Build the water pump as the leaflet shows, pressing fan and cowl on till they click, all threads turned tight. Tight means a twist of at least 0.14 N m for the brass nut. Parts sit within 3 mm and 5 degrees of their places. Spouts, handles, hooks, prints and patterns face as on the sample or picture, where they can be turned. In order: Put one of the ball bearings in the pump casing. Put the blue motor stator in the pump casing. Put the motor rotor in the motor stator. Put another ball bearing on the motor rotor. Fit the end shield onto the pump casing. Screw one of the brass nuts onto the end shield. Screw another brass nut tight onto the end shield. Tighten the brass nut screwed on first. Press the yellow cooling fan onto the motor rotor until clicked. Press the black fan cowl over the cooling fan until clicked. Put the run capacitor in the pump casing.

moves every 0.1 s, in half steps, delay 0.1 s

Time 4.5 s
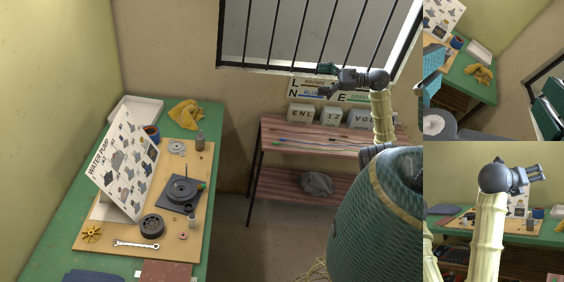C540 R619662551405517525517462591112e722761519

R448518509494500498460
R422524515491502495460
R408528516488502492460
R399530517488502492475
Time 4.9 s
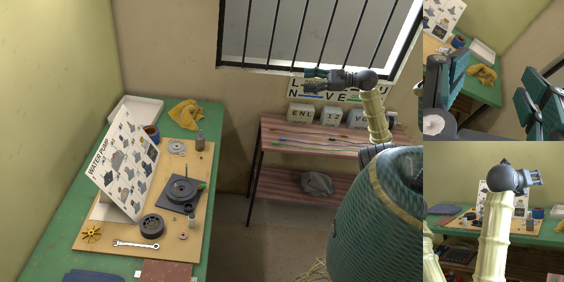C540 R604667554405521524516467593057e721755525

R398528518488502492500
R398526518489504491500
R398526516489504491500e470442564
R396524514489502491500e461440564
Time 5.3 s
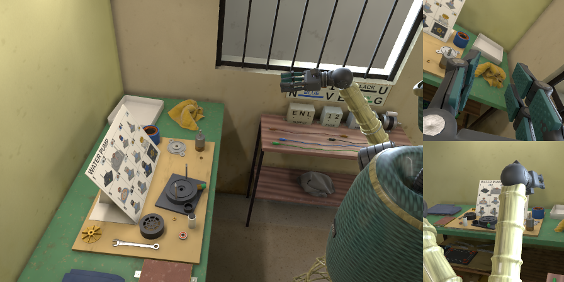C540 R581673559407529523516475595044e717743538

R398522516491504492500
R396522514492504491500
R396522514492504491500
R396522514492504491500
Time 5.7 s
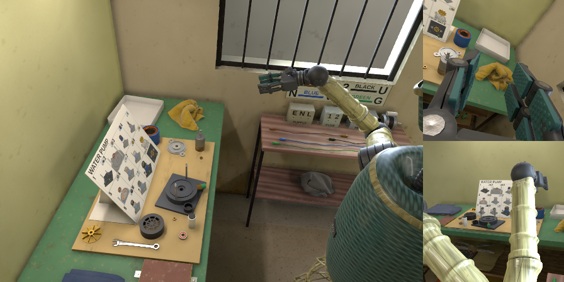C540 R558678563410537523517480597044e707727552

R397522513492504491500
R396522512492504491500
R394522510492504491500
R394524510492504491500
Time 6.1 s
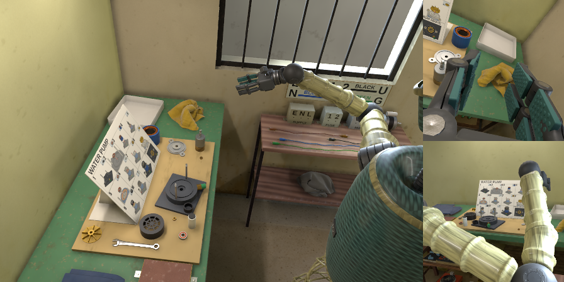C540 R536683566414545523518485597044e694707565

R397524510494504492500
R397524510492504494500
R397524507492504494500
R397526507494504492500
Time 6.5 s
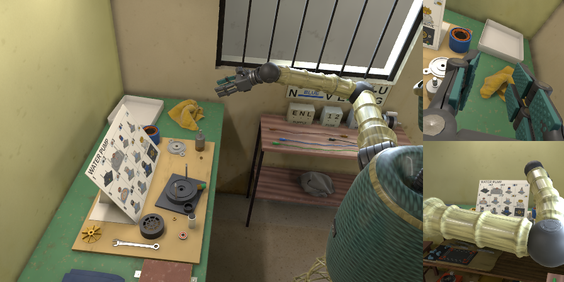C540 R513689569417551522520490597044e677684572

R397528507494504492500
R395528506492506491500
R397530504492506491500
R398530503494506492500
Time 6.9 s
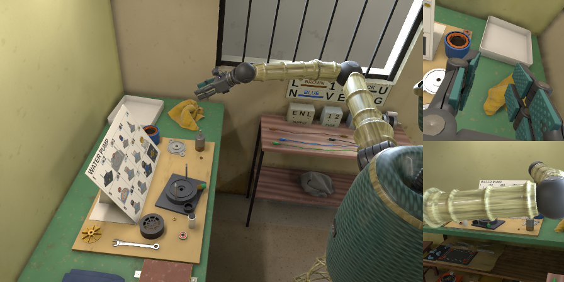C540 R490696571421558522523494597044e655661573

R398532503494506492500
R399532501494504492500
R398536500492504494500
R399538499495506493500
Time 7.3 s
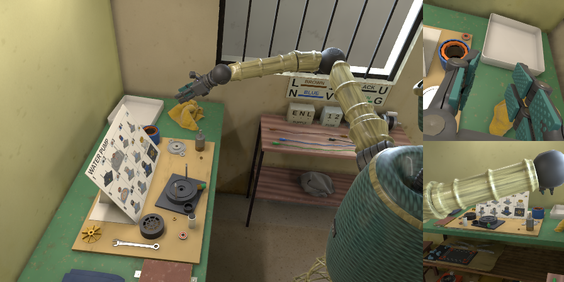C540 R468704572426564521526499597044e629648569

R399538499495506493500e382484466
R400540497496504492500
R402544495496504492500
R403544494498504493500
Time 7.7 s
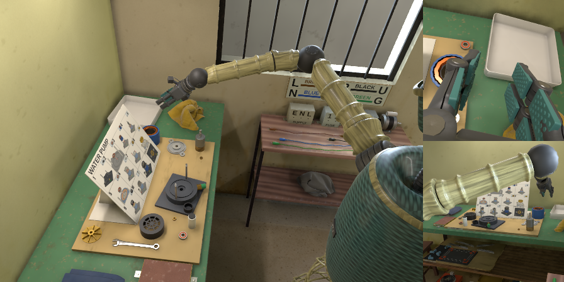C540 R447714572431569521529500596044e603646561

R407544492498502493500
R426538492500502494500
R447528495498502496500
R474512496
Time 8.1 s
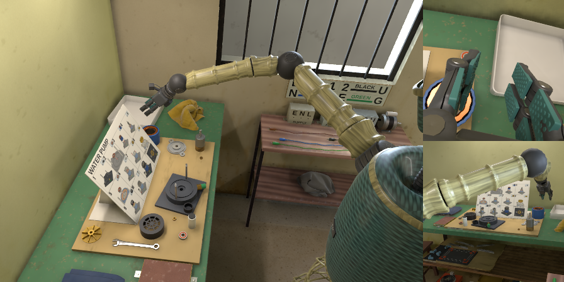C540 R430722572435573521530500595044e584650553

hold
hold
hold
R498500499
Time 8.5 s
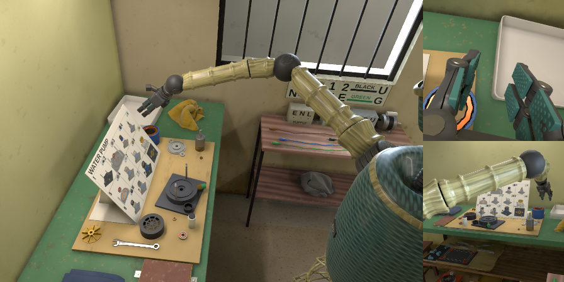C540 R429723571435573520530501595044e583651552

hold
R494502498501500498500
R483508496
R465526489501496496500
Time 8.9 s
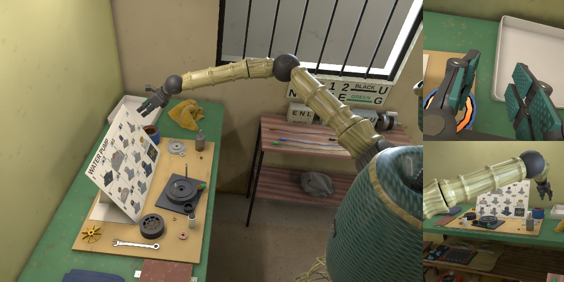C540 R428724571435573521530500595044e581652551

R452546486498494493500
R440562484498494493500
R432566482498492493500
R430562480499492492500
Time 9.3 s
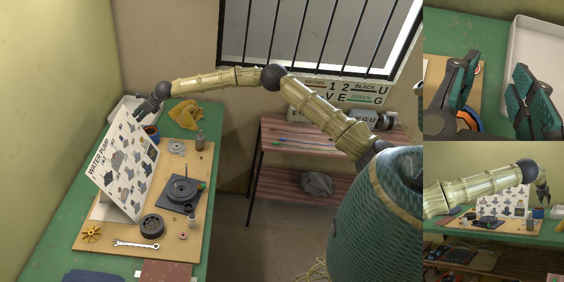C540 R415736568439577516525500597044e566664542

R437558481501494493500
R455548485501496496500
R475536492
R491520498
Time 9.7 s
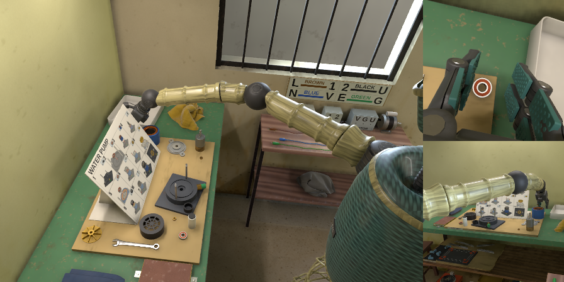C540 R405748566442580513522500598044e553676531

R497506500
R498498499500500500500
hold
hold
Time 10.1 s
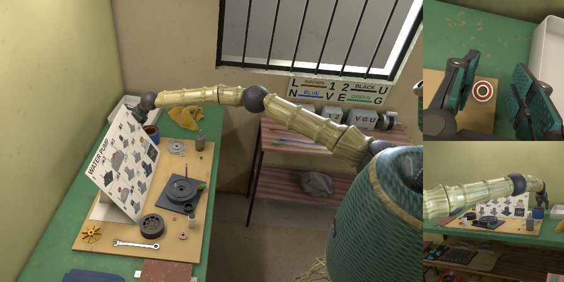C540 R404749566442580513522500598044e553677531

R500508494
R499516492
R499520492
R500516494
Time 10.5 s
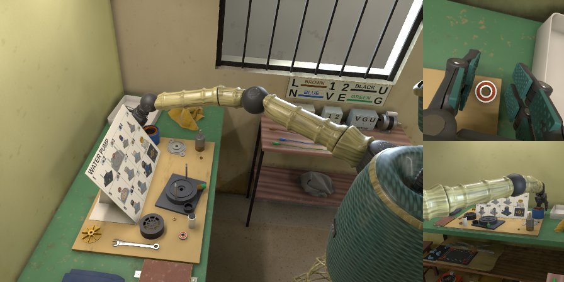C540 R404752565442580513522499598044e552679530

R501508496
R501502498
hold
R500498500500498500478
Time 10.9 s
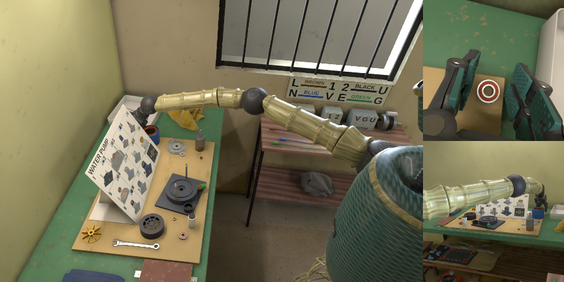C540 R404753565441580514522499598044e552679530

hold
hold
hold
hold
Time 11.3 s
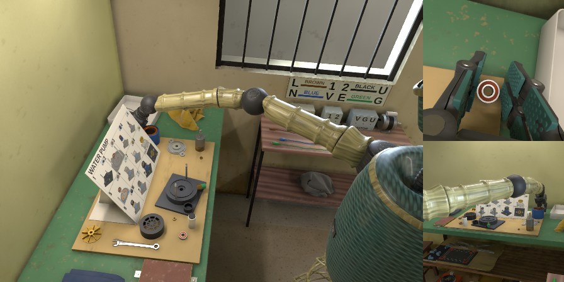C540 R404753565441580513521500598030e552680530

hold
hold
hold
R501496496
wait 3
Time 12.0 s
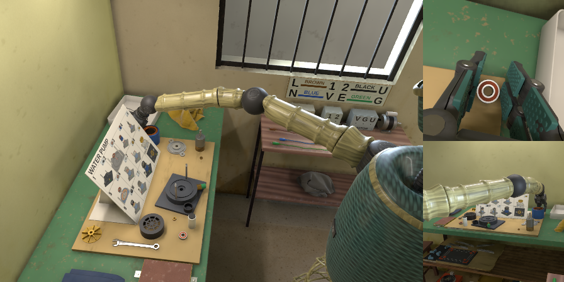C540 R404753564441580513521500598030e552679530

R501482498
R506460500
R517434499
R529420496
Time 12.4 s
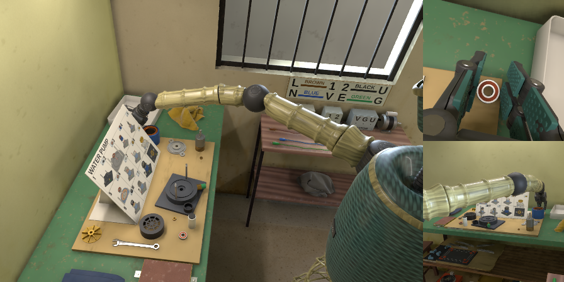C540 R406745564441580513521499598030e555674533

R549416494
R567422489
R581434482499500502500
R587444474
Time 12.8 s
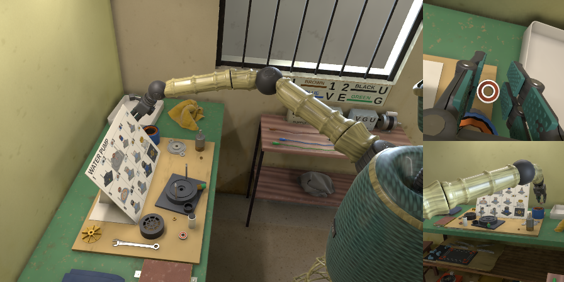C540 R419728562440579514521499598030e570657545

R589456463498500499500
R590466453
R586476442
R579482431
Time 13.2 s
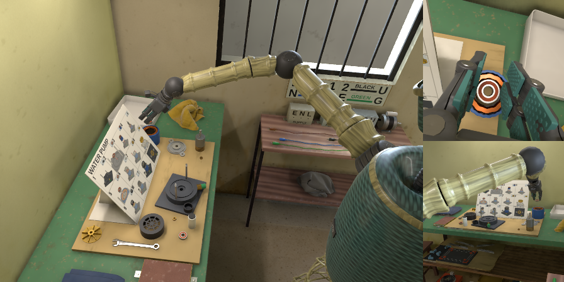C540 R438720552440579514522500598030e588645553

R570490420
R561494413
R552498405
R544498401
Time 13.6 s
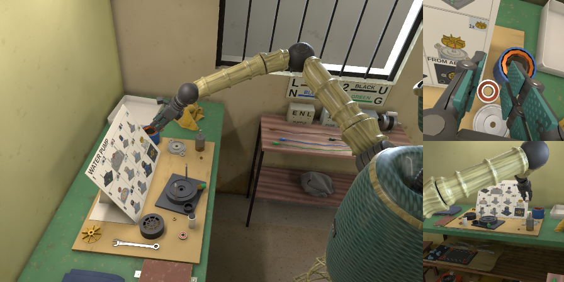C540 R451719533440579514522500598030e597639555

R537498398
R531500395500498497500
R527498394
R524496394
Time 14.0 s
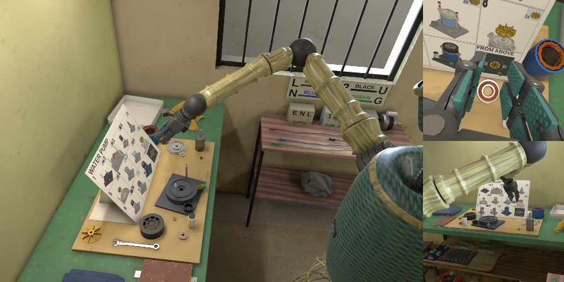C540 R458718511440579513521499598030e594633552

R522494396498498499500
R524492397
R528492398500496500500
R537496403501496498500e477486478
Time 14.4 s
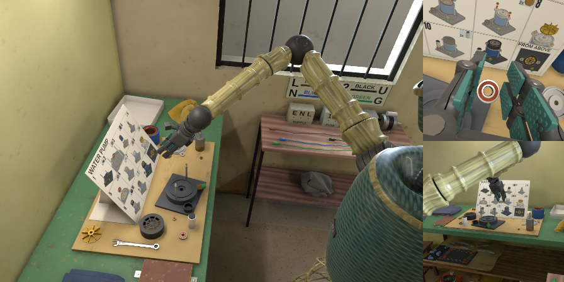C540 R463717488440579512520500598030e589628546

R543508418498496499500e485496487
R546524437498496499500
R545548459
R539570475
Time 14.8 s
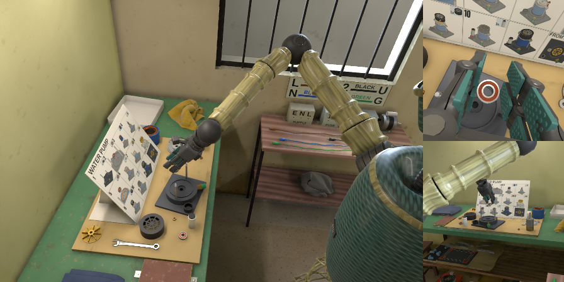C540 R472722474440580511517499599030e585628544

R527582486498498499500
R515582494
R508564499
R504540498
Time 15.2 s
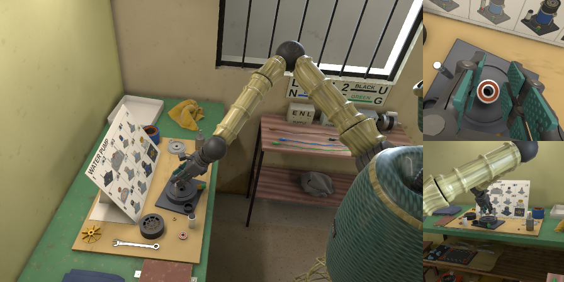C540 R476739472441580510516500599030e581636545

R501518498
hold
hold
hold
R500504500
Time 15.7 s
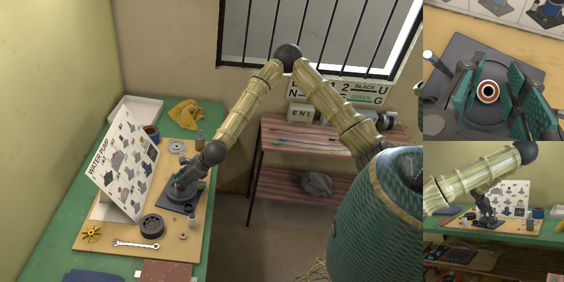C540 R476741472441580510516500599030e580637545

R499508502
R499510502
R499510502
R500506500
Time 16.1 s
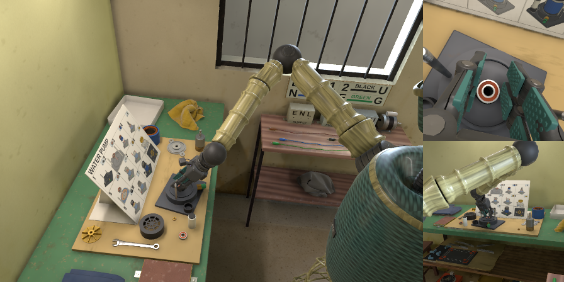C540 R476743472441580510516500599030e580639545

hold
hold
R498510499
R497516500
R497522500
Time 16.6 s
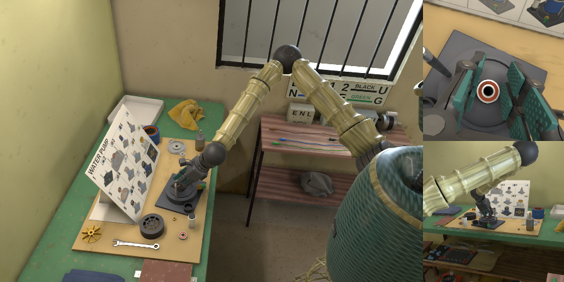C540 R476743472441580510516500599030e580639545

R496528502
hold
hold
hold
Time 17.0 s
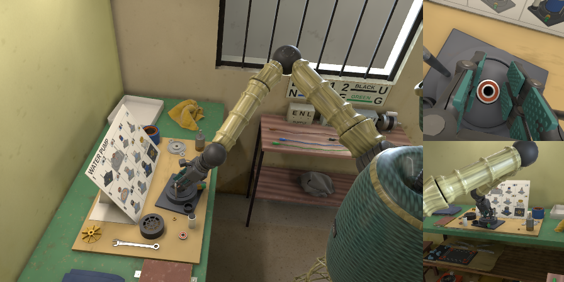C540 R476744472441580510516500599030e579639545

R497514500
R498508499
R498504499
R500500500502500501510
hold
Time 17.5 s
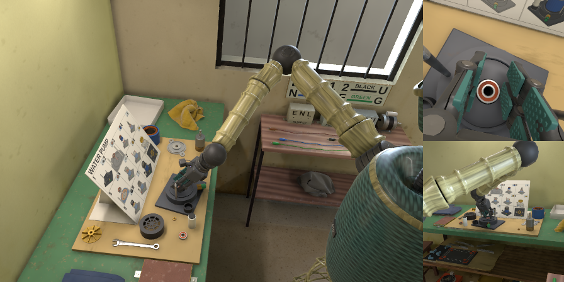C540 R476744472441580510516500599030e580639545

hold
hold
hold
hold
R490486499500498500500
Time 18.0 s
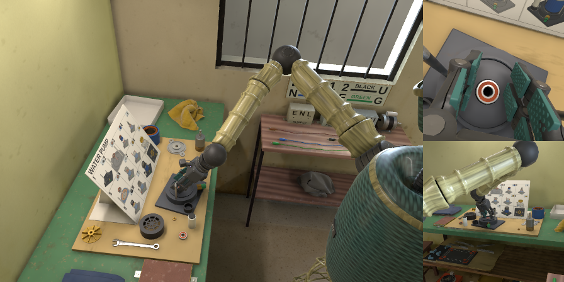C540 R476744472440580510516500599040e579639545

R475472502500496500500
R448464509500492497500
R424464519500488497500
R412464533500486497500e489488485
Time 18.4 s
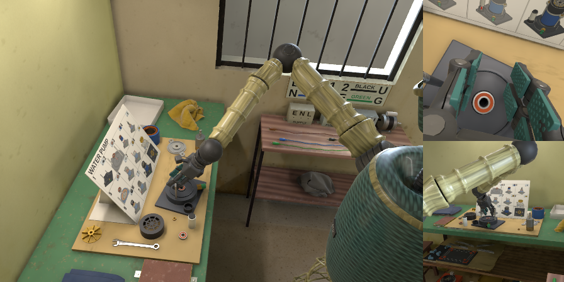C540 R468738474441580507512500599040e578635543

R413464544500484500500e495494493
R423464563500482503500e506506508
R439468579499478504540e520514522
R458474593499476507540
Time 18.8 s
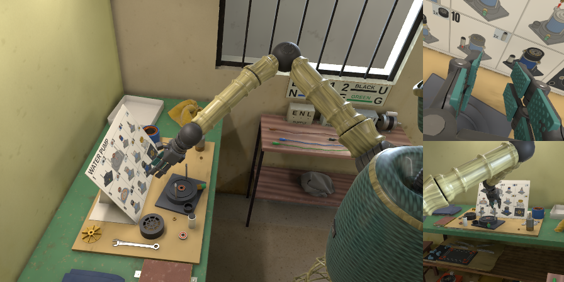C540 R450731486441581500499500600041e579635544

R474480601498476512540
R489488606498476514535
R499492607498476514500
R502496606497476516500
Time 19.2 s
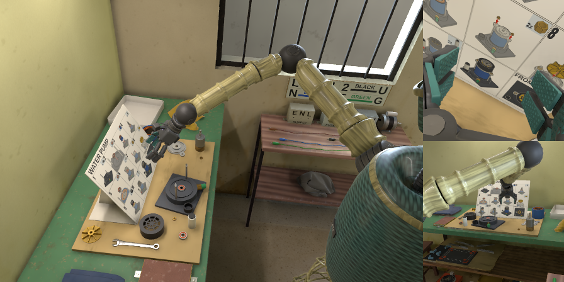C540 R446727508436576487480500598104e591645555

R503500605496474515500
R499506604496476515500
R493508601494476516500
R482510595494476516500
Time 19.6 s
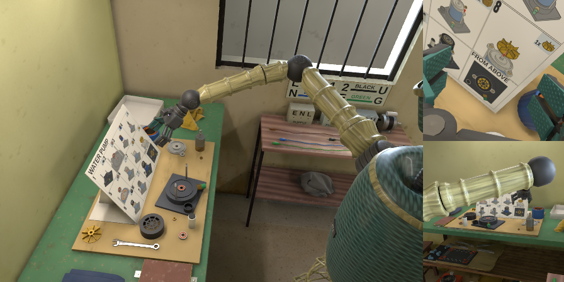C540 R446727532432568473463500593103e602664564

R472512589493476515500
R457514576494478513500
R446518561495480512500
R452520538496486507500
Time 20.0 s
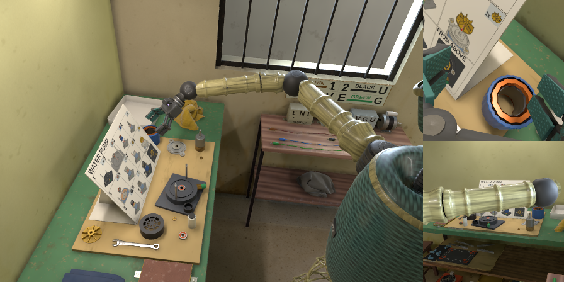C540 R440730551432559457447500585103e595681563

R469522518499492504500
R486514504500496503500
hold
hold
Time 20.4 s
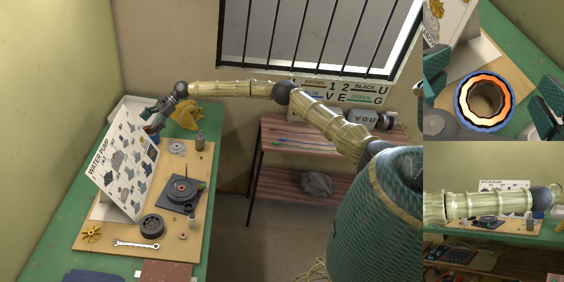C540 R434734556433556452442500581104e590686560

R498498496
hold
R500506497
R500518500500498500500
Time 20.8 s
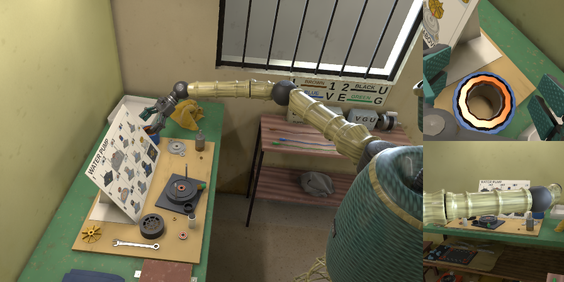C540 R434734556433557452442500582104e589686560

R500528500
R498534499
R500532500
R501522498
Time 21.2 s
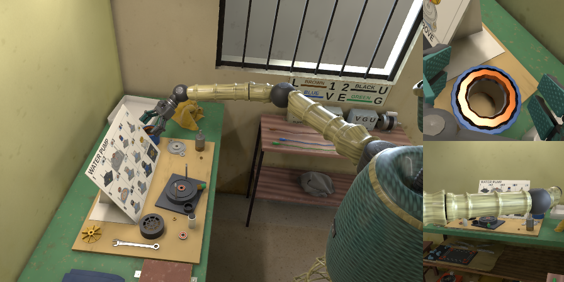C540 R434741556433557452441500581104e588690559

R501514498
R500506497
hold
R500498497501500498476
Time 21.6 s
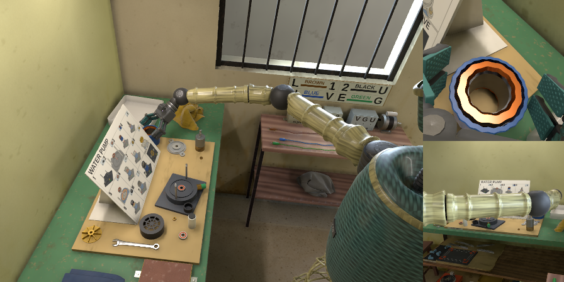C540 R434744556433556452441500581104e588691559

hold
hold
R501500498
hold
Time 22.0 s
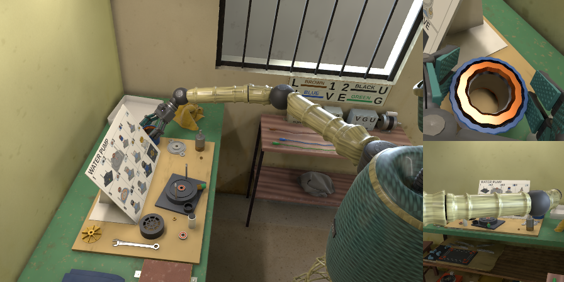C540 R434744556433557452441500581089e588691559

hold
R507484498
R518466497500498500500
R542444496501496498500
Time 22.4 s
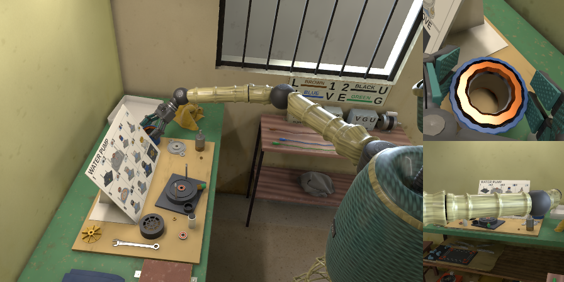C540 R435743556434558452441500581089e590690560

R567426489503494500500
R580414471504492498500
R577418452503490497500
R564426434501490498500
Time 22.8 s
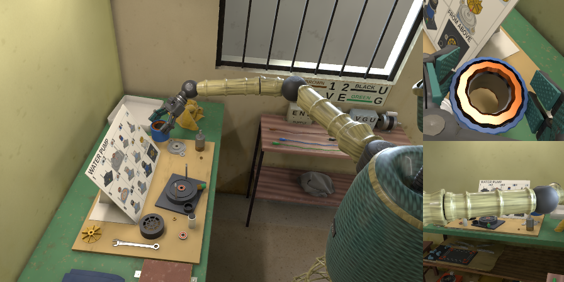C540 R450729550438560450437500578089e605681567

R554438420501490498500
R543440408500490500500
R534442403502490501500
R527448400502490501500
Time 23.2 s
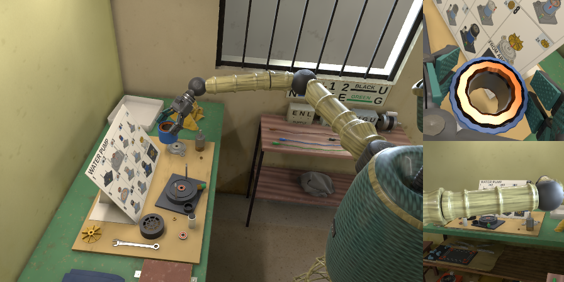C540 R459719531442561446432500573089e612675569

R522450396499492502500
R521452395499492502500
R522456396499492502500
R522458396499492502500
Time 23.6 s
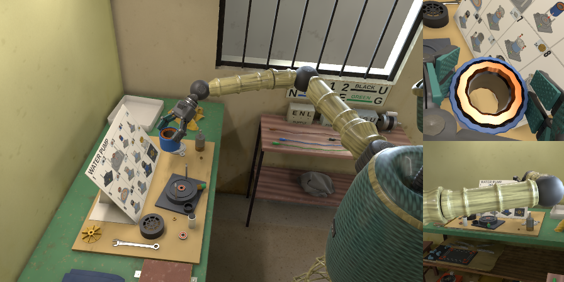C540 R463712509444560443428500570089e612671569

R524462397499492502500
R527462397497492503500
R533468399497492503500
R540474403497494503500
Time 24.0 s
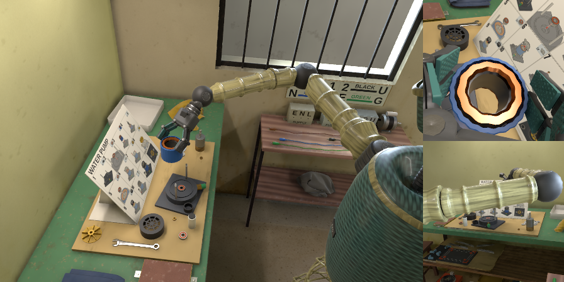C540 R468706487447558439424500566089e610667568

R545486412499494502500
R544506435499494502500
R535524459497494500500
R522548480
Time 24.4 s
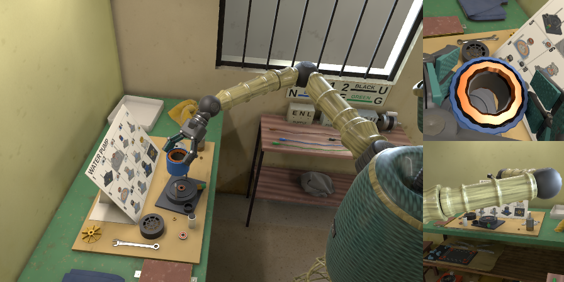C540 R476709471449557436422500562089e610667567

R511564493
R506570500
R504566501
R503550503
